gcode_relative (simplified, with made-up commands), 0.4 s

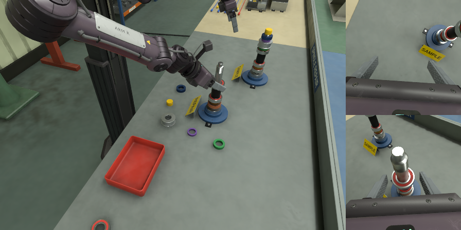R 461 -48 983, 46 61 -64, 80 -60 0, 71. L 381 364 1020, 30 17 -94, 50 -87 0, 110. Base. Camera 648 -691 1477, -35 61 -71, 88 48 -1

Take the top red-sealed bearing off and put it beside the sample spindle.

T1 G91 G1 X3.3 Y4.5 Z-3.3 A0.0 B0.1 C0.0 S30.6
T2 G91 G1 X-0.6 Y0.2 Z0.2
